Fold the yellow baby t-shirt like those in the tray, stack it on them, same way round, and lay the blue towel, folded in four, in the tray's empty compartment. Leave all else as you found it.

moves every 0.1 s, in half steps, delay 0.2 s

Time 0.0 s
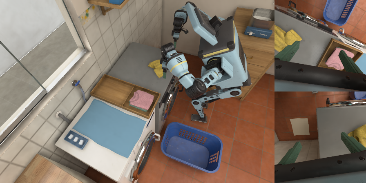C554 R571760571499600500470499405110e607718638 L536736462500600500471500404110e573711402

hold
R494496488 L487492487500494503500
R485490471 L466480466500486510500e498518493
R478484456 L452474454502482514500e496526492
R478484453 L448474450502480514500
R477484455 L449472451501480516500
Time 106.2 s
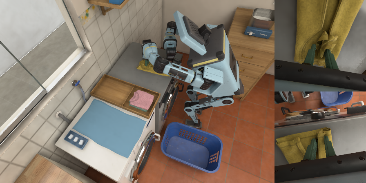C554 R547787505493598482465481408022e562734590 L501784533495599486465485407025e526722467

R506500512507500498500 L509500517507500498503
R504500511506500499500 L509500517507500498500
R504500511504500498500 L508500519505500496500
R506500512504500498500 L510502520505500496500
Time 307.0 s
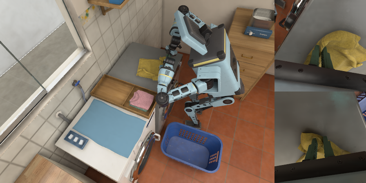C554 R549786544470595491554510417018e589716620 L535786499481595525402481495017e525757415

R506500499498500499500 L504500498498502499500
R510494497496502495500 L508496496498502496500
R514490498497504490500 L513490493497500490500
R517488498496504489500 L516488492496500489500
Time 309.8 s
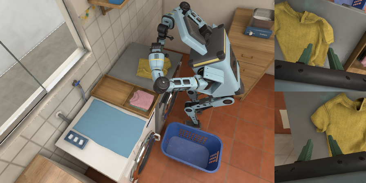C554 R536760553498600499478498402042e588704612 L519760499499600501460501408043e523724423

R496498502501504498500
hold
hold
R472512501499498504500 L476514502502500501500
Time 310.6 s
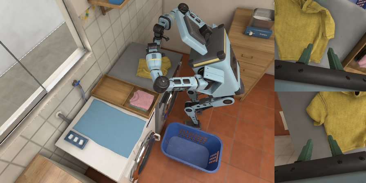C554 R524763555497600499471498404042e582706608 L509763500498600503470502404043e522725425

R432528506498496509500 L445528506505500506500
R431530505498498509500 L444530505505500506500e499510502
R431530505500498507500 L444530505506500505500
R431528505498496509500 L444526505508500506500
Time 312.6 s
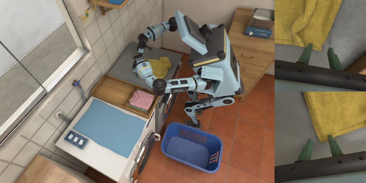C554 R486786558483599496477492403042e565725592 L478786504488599513470509405043e520738429

R500508500 L500508500
R500508500 L500506500
hold
R499500502500500500503 L500502500
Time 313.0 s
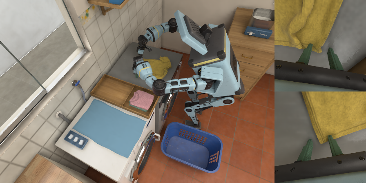C554 R486789558483599496477492403042e565727591 L477789504488598513470509405043e520740430

R499500502500498500503
hold
hold
hold
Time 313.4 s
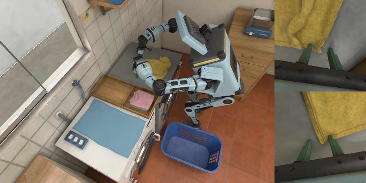C554 R485789559483599496478492403045e565727591 L477789504488598513470509405043e520740430

L500500500
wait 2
R501502498500500500490 L500500500500500500492
R500502497500500500481 L502502501500500500484
L500502503
R500502497500500500489 L500500503500500500491
R500502497 L500500503
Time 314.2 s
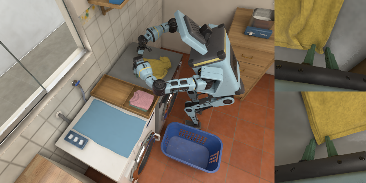C554 R485789558483599496478493403026e565727591 L478789504488598513470509405027e520740430

R500502497500500500491 L500502503500500500491
L500502503
R498502499500500500495 L500502503500500500495
hold
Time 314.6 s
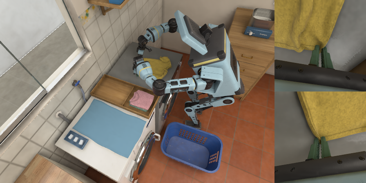C554 R485789558483599496478492403007e565727591 L478789505488598513470509405008e520740430

R500504497
hold
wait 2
R496498505 L492496507
R496492509 L486490512
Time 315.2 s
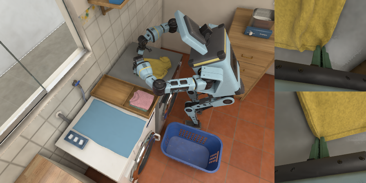C554 R485789557483598496478492403003e564728591 L478789505488598513470509405002e520740431

R495486514 L483486515
R495484514 L483486512
R492490514 L481492515
R491498516 L479498517
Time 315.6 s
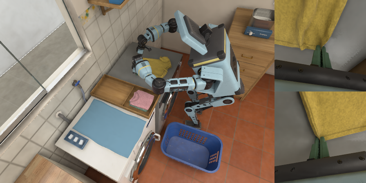C554 R484787560483599496478492403003e565727591 L475787507488599513470509405002e520739435

R489502517 L480500520
R489500517 L478500519
R491498516 L480500520
R491500516 L480500520
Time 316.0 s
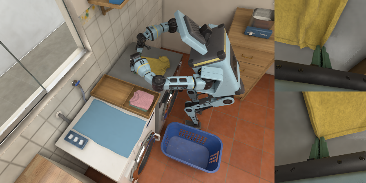C554 R483786563483599496478492403003e564727591 L471786511489599513470509405002e520739440

R489500517 L478500519
R491500518 L479500517
R494500511 L489500511
L496500505
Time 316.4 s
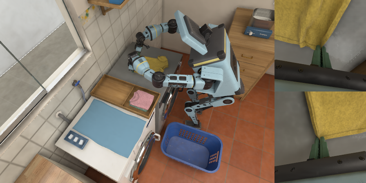C554 R480786567483599496478492403003e564729589 L466786515489599513470509405002e521739450

R501500498502500501500
R500500500
hold
hold
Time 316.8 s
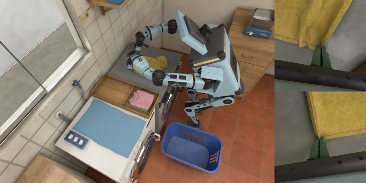C554 R480786567483598497478493403003e564729589 L465786516488598513470509405002e521739451

R500500503 L498500496
R502500507 L497500490
R504500508 L497500488e497494490
R502500507 L496500489e498492493
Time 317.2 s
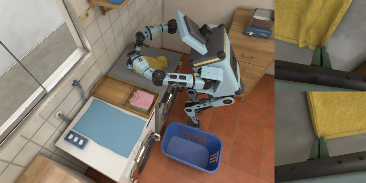C554 R480786568483598497478493403003e564729589 L465786516488598513470509405002e521739451

L498500493
hold
hold
hold
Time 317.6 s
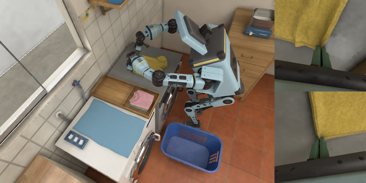C554 R480786569483598496478493403003e564729591 L464786514488598513470509405002e521738449

R501502506
R503504510
R503504510
R503504510500500500510
R503502510500500500507
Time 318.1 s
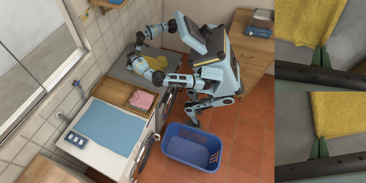C554 R481787570483598496478493403003e565729591 L464787514488598513470509405002e521738449

R503502510500500500510
R502502507
R502502507500500500514
R502502507
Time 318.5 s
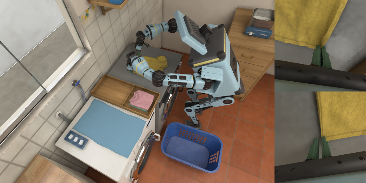C554 R481787572483598496478492403010e565729593 L464787514488598513470509405002e521738449

R502500507
R505500514
R506498522
R508496526
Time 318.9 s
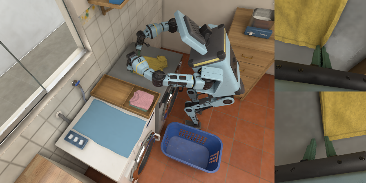C554 R482788574483598496478492403024e566729594 L464787514488598513470509405002e521738449

R509492522500500500505
R512480507
R519466489500500500507
R522458481
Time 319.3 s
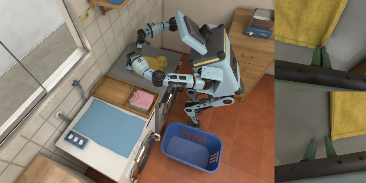C554 R483787579483598496478493403025e568729598 L464787514488598513470509405002e521738449

R522460481498500499503e508468506
R519460482
R521462479
R528468461501500498500
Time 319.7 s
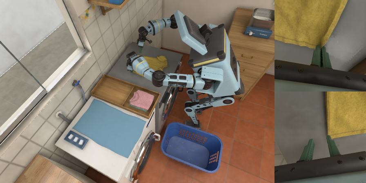C554 R488777575483598496478492403035e571721601 L464786514488598513470509405002e521738449

R529474442500500497504
R531478433500498497500
R533478434500498497500
R533478434500498497500
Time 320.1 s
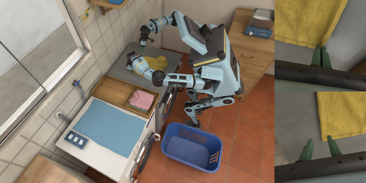C554 R493771567483599496478492403039e572717601 L464787514488598513470509405002e521738449

R532476431500498497503
R532478431500498497500
R533478434500498497500e500474477
R533478434
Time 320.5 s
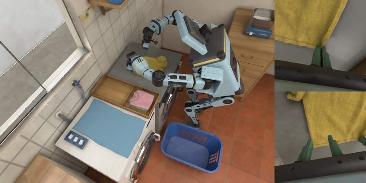C554 R500766552485599496479493402042e572713598 L464787514488598513470509405002e521738449

R533480434498498499500
R530490435498496499500
R529500436497496500503
R528504433498496503500
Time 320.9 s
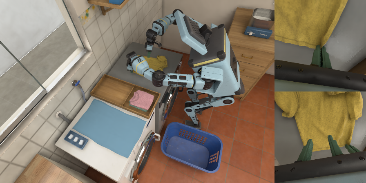C554 R507762537486599495481493402042e571708592 L464787514488598513470509405002e521738449

R527504435498496503500
R527504435498496503500
R527504435498496503500e494488468
R530504435498496503500e495486464
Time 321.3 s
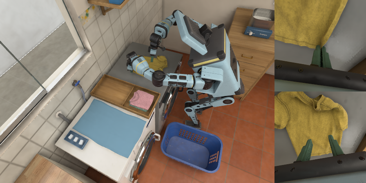C554 R513762523485599493484491402045e569707587 L464787514488598513470509405002e521738449

R529506436498496503500
R527506435498496503500
R525504441499496502500
R516502462499498502500
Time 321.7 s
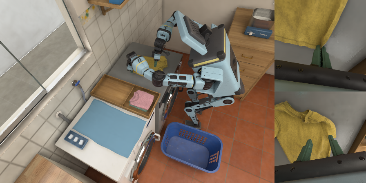C554 R519763508483598491487489401045e568704579 L464787514488598513470509405002e521738449

hold
R500500500
hold
L500500500
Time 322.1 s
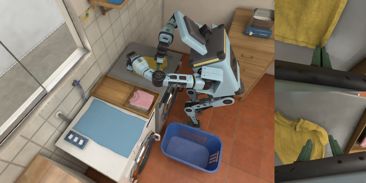C554 R523763500481598491488488401045e567704574 L464786514488598513470509405002e521738449

R483510499498502499500
R463522499498506499500
R450528500498506499500
R448528498498506499500
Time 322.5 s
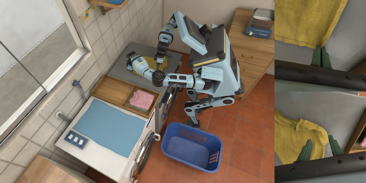C554 R521764500482598490488488402045e566705574 L464786514488598513470509405002e521738449

R450528500497508500500
R453526499496508499500
R467518500
hold
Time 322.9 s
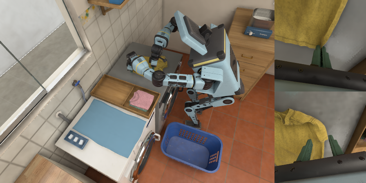C554 R509771500482598489481486403045e562713568 L464786514488598513470509405002e521738449

hold
hold
R493508492502500507496
R487516485503500510500
